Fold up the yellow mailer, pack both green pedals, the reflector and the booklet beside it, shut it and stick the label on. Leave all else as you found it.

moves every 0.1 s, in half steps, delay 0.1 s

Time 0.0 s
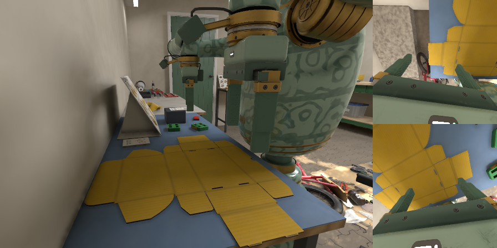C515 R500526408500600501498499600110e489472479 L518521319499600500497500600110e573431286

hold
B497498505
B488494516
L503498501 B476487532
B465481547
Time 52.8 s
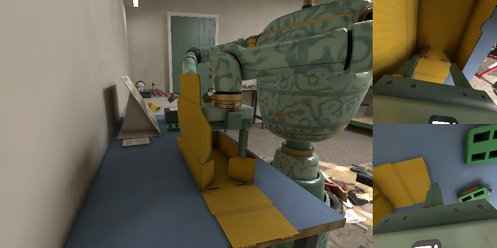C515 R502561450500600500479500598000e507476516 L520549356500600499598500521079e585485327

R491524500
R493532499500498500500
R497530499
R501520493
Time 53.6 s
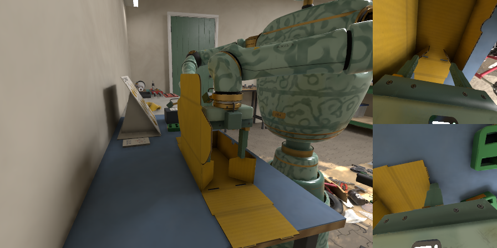C515 R501566449502600491478509597000e509480519 L520549356500600499598500521079e585485327

R503472488463500491500
R503470483460500490500
R505470478458500491500
R507468472458500491500
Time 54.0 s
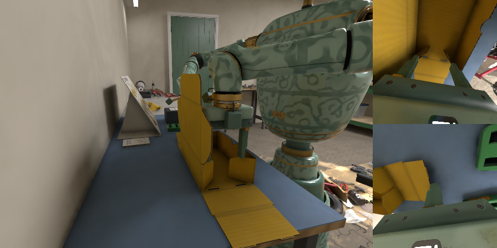C515 R501560447508593465479536591000e514481531 L520549356500600499598501521079e585485327

R508468470461500492500
R508470465471500494500
R508474461482500495500
R509486458
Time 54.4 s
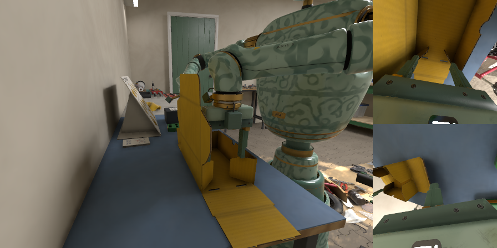C515 R502554442511584447481554582000e517482535 L520549356500600499598501521079e585485327

R508504461
R507528468
R503538479
R503526492
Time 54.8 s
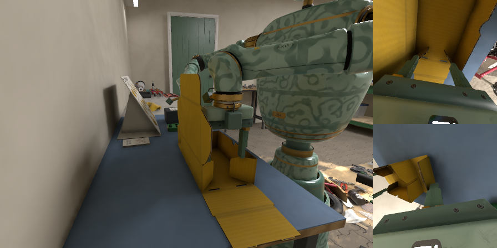C515 R504557435512583446481555581000e515485530 L520549356500600499598501521079e585485326

hold
hold
hold
R501516493
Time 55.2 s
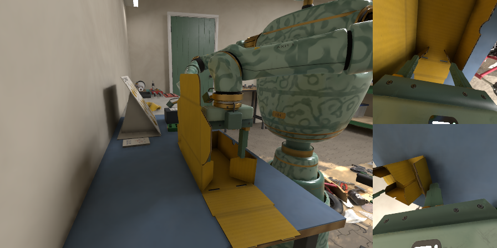C515 R504559435512583446482556581000e515486530 L520549356500600499598501521079e585485327

R502526486
R505502478e492500482
R505468473500500500516e489482485
R506454471e487478486
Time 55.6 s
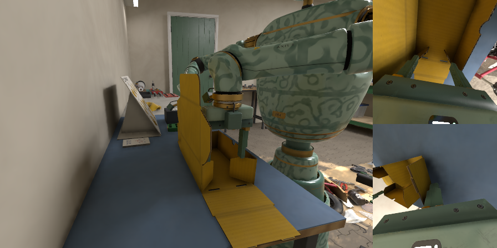C515 R505559432512583446481555581000e513486527 L520549356500600499598501521079e585485327

R507458468500500500540
R508472470
R507484472500500500521
R505494478
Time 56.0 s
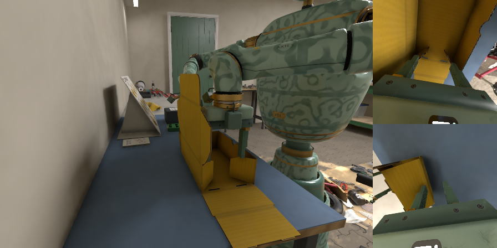C515 R506552427512583446481556581055e511483524 L520549356499600499598501521079e585485326

R504500480500500500500
hold
hold
hold
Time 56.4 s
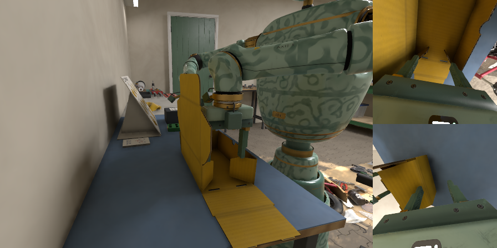C515 R507551424512582445482557580061e510483522 L520549356500600499598501521079e585485326

R504502471502502504500
R508500446502506508500
R507502439502510514500
R504504447500512520500
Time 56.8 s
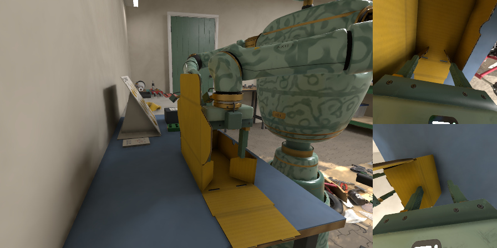C515 R508550415505583444482556581061e508484515 L520549356500600499598501521079e585485326

R502508453502514523500
R502512448507514525500
R499518454516512526500
R497522464523510527500
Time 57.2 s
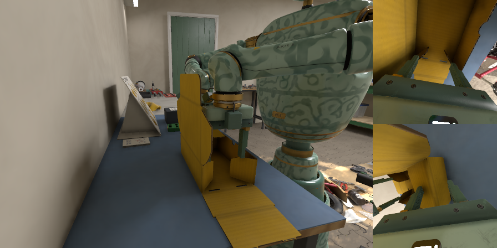C515 R508552406486585449480548585061e507487503 L520549356500600499598500521079e585485326

R493524479528510527500
R492526488530508526500
R490528498526506523500e504494432
R488528503524506522494
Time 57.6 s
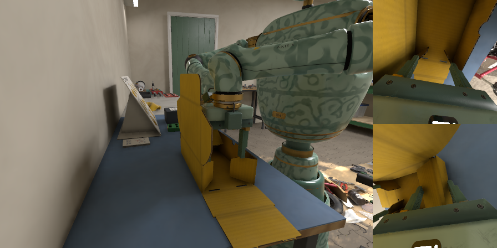C515 R507557402469588465478529593061e506487490 L520549356500600499598500521079e585485326

R488524508524504522500
R490520511525502521487
R492514510524502520500
R493512510523502516491
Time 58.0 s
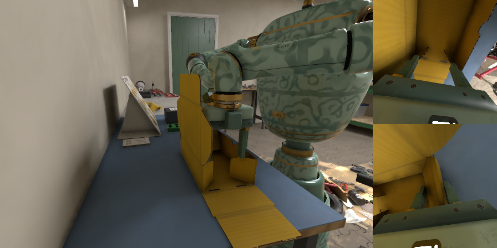C515 R505561404455587481478510597043e508487479 L520549356500600499598500521079e585485327

R493508510515500508500
R494504511506500504490
R495500513
R497498512500500500497
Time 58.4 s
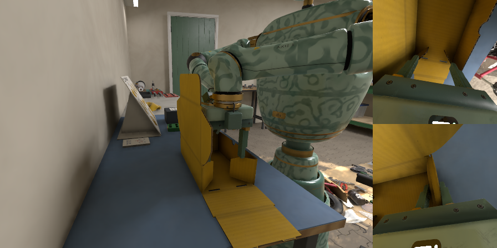C515 R504562406449585488478500597025e509487475 L520549357500600499598500521079e585485327

R498498510
hold
R497500503502502499500
R499500503502502499477
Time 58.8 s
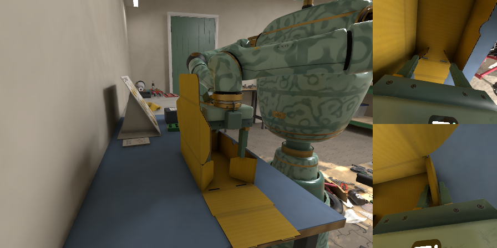C515 R504562407450586488478500597023e509487476 L520549357500600500598501520079e585485327

hold
hold
hold
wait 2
R497500503515500504510
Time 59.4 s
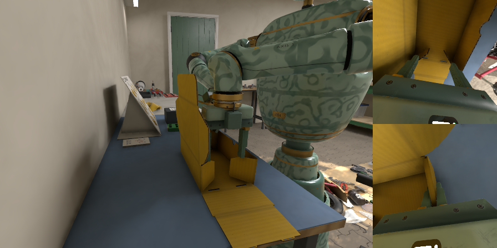C515 R504562408450586489478500598009e509487476 L520549357500600499598501520079e585485326

R497498508529500506509
R498498505524500504500
R499498503
hold
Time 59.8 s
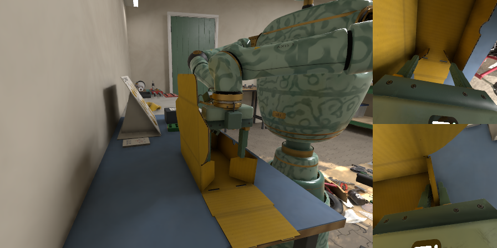C515 R504562409447585500478486596018e510485471 L520549357499600500598501520079e585485327

R499502503
R499508503
R500518500
R501524502
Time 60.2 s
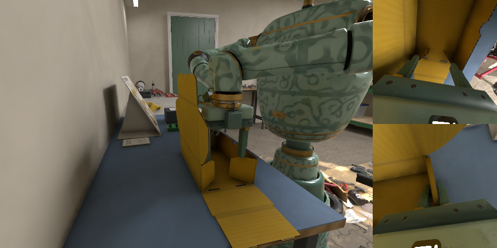C515 R504562409447585500478486597018e510486471 L520549357499600499598501520079e585485327

R501524502
R501522502500500500497
hold
R499516503500500504496
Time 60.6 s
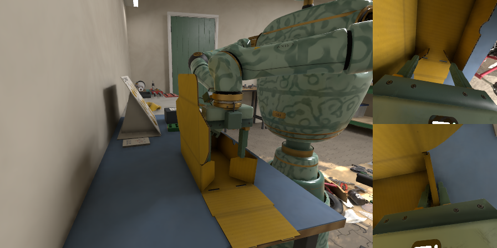C515 R504564409449586500478487597018e510487471 L520549357500600499598500520078e585485327

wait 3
R498520501
R498522501
hold
R497524503
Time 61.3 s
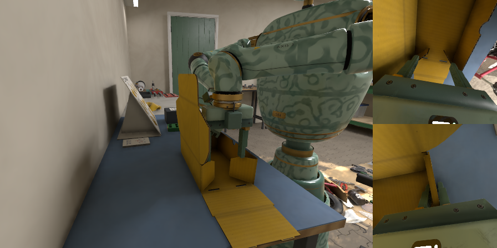C515 R504564409449586500478487597017e510487471 L520549357500600499598500520079e585485327

hold
hold
R496522506508500507500
R495520509513500509508
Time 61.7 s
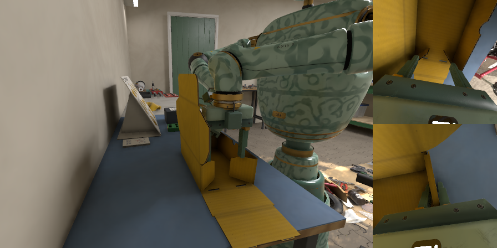C515 R504564409449586501478486596018e510487470 L520549357500600499598500521078e585485327

R496520511518500511500
R496518511520500510507
hold
hold
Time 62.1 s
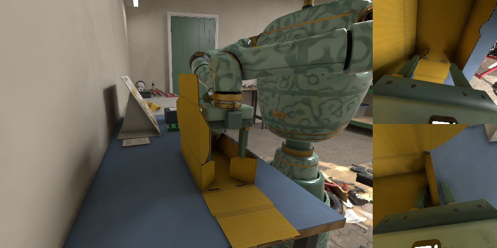C515 R504564410447584509477476594032e512487467 L520549357500600499598500521078e585485327

hold
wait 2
L502494499
L502476495500496500500
L503478474501484502500
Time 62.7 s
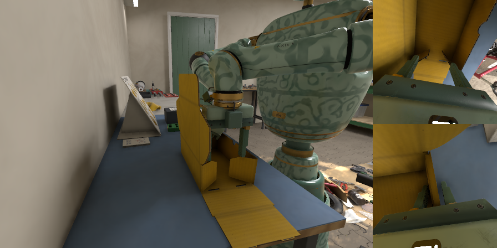C515 R504564410447584509477476594032e512487467 L521547356500600499598500522079e586484326

L508494455500470500486
L512506444500462500500
R498522505503502505500 L511506442500460500486
L511506442500460500500
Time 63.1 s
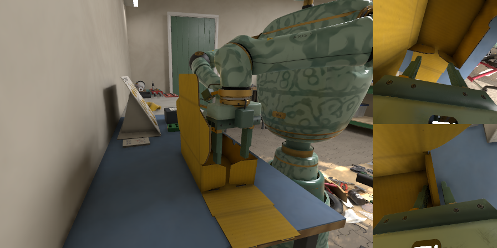C515 R504564410447584509477476594032e512487467 L523546346500600499589501545051e591483322

R497520503501502506500 L511508442500462500487
R497518499488502503500 L511510442500462500500
R499512494476502500500e492506526 L512512444500462500486
R499506489468502497500e489504538 L510512451500462500500
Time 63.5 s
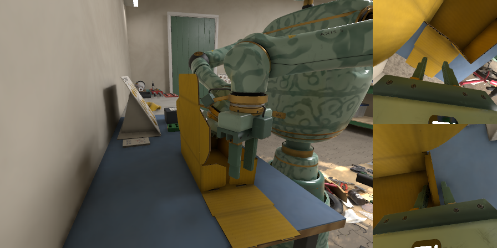C515 R504564409449586502478484596032e510487470 L526548334499600500573501569024e596482319

R499502487468500497468e491508542 L508512456500462500493
R497502493478500499500e494508529 L508512461499460498500
R497504499490500502500 L508514465499460498497
L506516466500462500500
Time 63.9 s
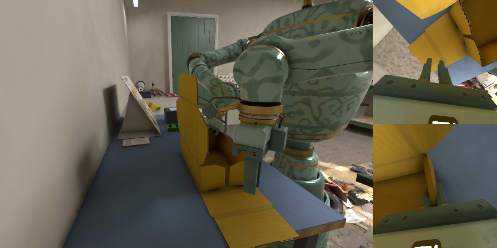C515 R504564408451587489478500598009e509487475 L527550326500600500553500585014e598483318

L506518466500462500497
L507518468500462500500
L507518468498462501500
L507518468498460501500
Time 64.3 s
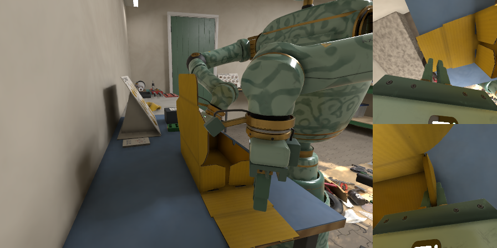C515 R504564408451587489478500598009e509487476 L529554319500600500527500596011e599484317

L507516472500460500496
L506514475500462500500
L505514478500462500495
L505522478500462500500
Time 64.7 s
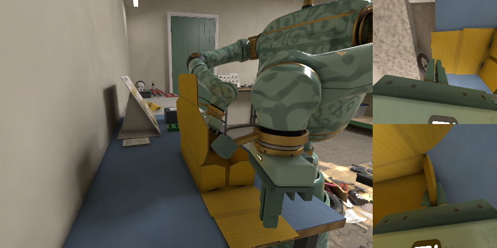C515 R504564408451587489478500598009e509487476 L530557313500600500499500600000e600485317

L505528478500464500500
L504520485500478500500
L502508495
hold
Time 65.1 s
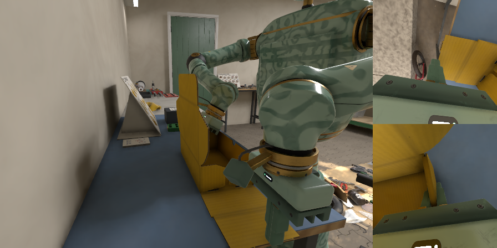C515 R504564407451587489478500598009e509487476 L531562309500600500478500598000e600487317

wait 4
L501498502
hold
hold
hold
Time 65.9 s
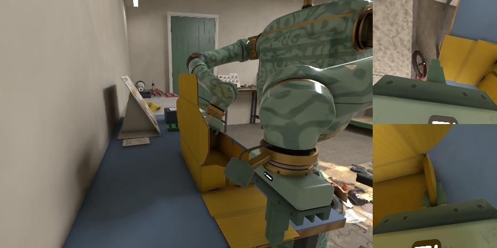C515 R504564407451586489478500598009e509487476 L531562309500600500478500598000e600486317

L498508496
L497516495
L498526496
L498528501
L499520507
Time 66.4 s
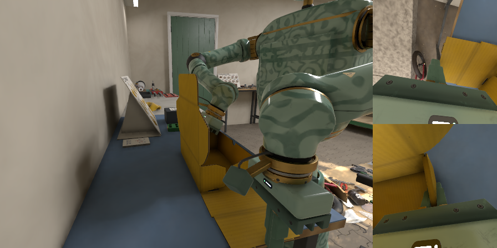C515 R504564407451586489478500598009e509487476 L531566309501600500478500598000e598489319

L498504510501500502500
L498490510512500503500
L496480511527500505500
L496474511535500508500
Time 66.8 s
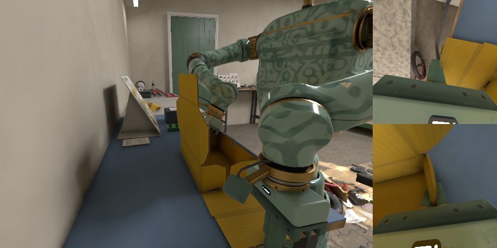C515 R504564408451586489478500598009e509487476 L531567309500600503478497598000e599489319

L497472512537500509500
L496472515539500508500
L493470519540500510500
L491470524540500510500
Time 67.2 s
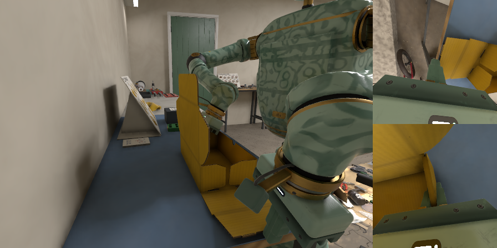C515 R504564408451586489478499598009e509487476 L530560311493595532479467592000e599490319

L492470530537502509500
L492472535529502506500
L492474539517500503500
L492486539508500503500e509494491
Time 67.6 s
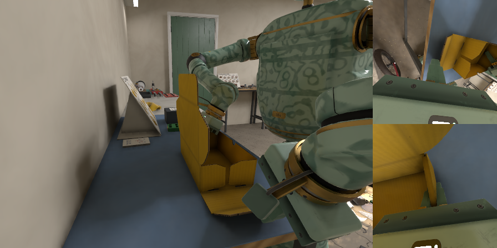C515 R504564408451586489478499598009e509487476 L529554317489584552482446582000e599491319

L492502535
L494522525502500499500
L497534517
L497526512
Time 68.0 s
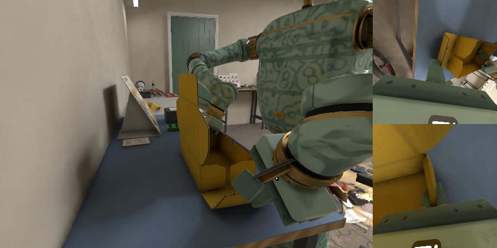C515 R504564408451586489478499598009e509487476 L528555322488583554482445581000e599491319

L498512510
hold
hold
L499522512
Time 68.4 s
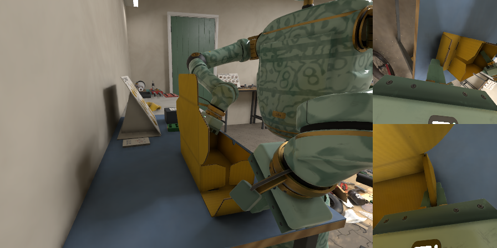C515 R504564408451586489478499598009e509487476 L528558323488583554482445581000e599493320

L498532519
L496514530
L493470528500500500516
L496452529
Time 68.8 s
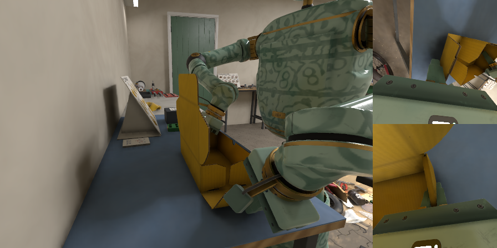C515 R504564408451586489478500598009e509487476 L527560327488583554482444581003e598494321

L495458531500500500525
L494472529
L495484527500500500521
L494492520
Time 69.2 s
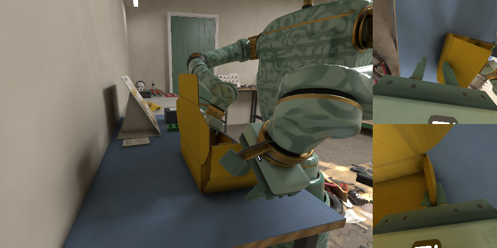C515 R504564408451586489478500597009e509487476 L526552332488583554482445581055e601491318

L496496515
L498500510
hold
hold
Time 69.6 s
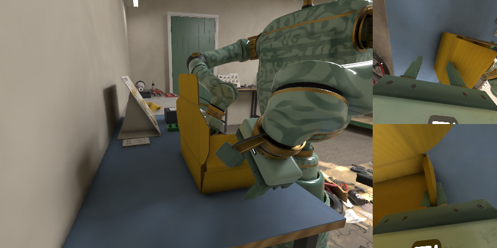C515 R504564408451586489478500597009e509487476 L525551335487583554482445581061e602490318

L494498525499498503500
L486496551499496507500
L483498559495492513500
L482500552492486517500
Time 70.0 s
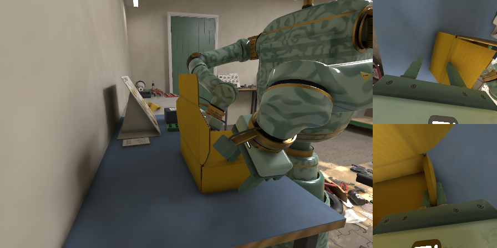C515 R504564408451586489478500597009e509487476 L523550342483583553482445581061e603491317

L481502549490484520500e525498488
L480510551485486520500
L481518540475488518500
L485520529468490512500
